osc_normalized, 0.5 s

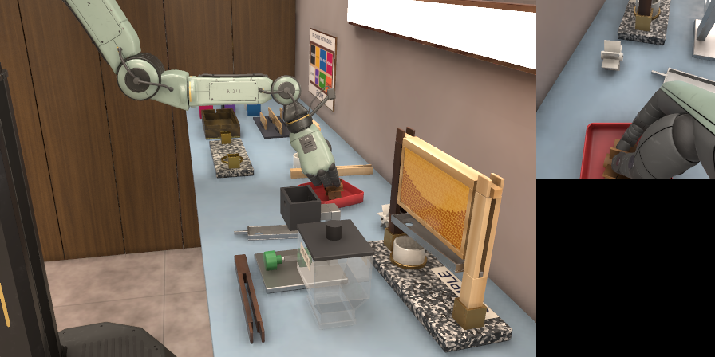R 705 -166 859, 50 32 -80, -12 -90 -43, 0, tips 19 46 149, 22 66 150, 9 54 76, -14 51 68. Camera 219 -1284 1348, 25 89 -37, 96 -27 -1

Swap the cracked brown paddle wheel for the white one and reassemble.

[-0.001, -0.027, 0.081, 0.000, 0.000, 0.000, 0.95, -0.001, -0.044, 0.002, -0.007, 0.048, 0.004, 0.000, 0.005, 0.010, 0.000, -0.006, 0.013]
